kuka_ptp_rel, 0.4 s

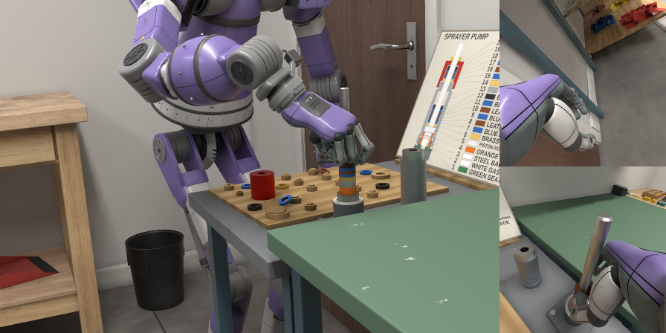R joints 73 38 -34 66 70 -59 5, 649 -246 879, -5 39 -92, 99 12 0, 12, tips 18 28 107, 18 64 108, 6 45 63, -10 43 56. L joints 17 30 -60 47 -91 -26 152, 197 276 435, 0 0 -100, -100 1 0, 34, tips 15 -22 124, 21 -72 125, 4 -71 126, -12 -72 122. Torso joints 430. Base. Camera 1365 -990 1121, -78 59 -22, 62 78 -7

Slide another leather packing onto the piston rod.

R: PTP_REL {A1 -0.14, A2 -0.07, A3 0.05, A4 -0.27, A5 0.07, A6 0.19, A7 -0.32}
R: GRIP(13.7)
R: SET_thumb({thumb_x -0.1, thumb_y -4.2, thumb_z 2.4})
R: SET_index({index_x -1.1, index_y 7.6, index_z 3.1})
L: GRIP(34.4)
